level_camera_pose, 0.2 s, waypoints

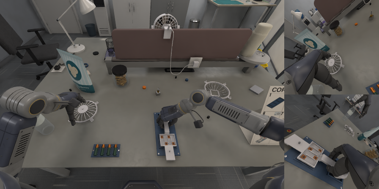R 125 588 309, 0 100 0, -100 0 -2, 19, tips 15 30 124, 24 63 125, 6 63 125, -10 43 56, -22 42 51. L -284 455 309, 0 100 0, 0 0 -100, 96, tips 15 12 123, 21 -106 124, 4 -106 125, -13 -107 122, -28 -104 102. Base. Head 0 48. Camera 625, 0 75 67, 100 0 0
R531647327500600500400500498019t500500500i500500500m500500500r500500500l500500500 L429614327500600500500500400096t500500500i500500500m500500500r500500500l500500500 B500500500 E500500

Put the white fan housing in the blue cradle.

R531648327500600500400500498004t501519494i499490497m500490496l501499501
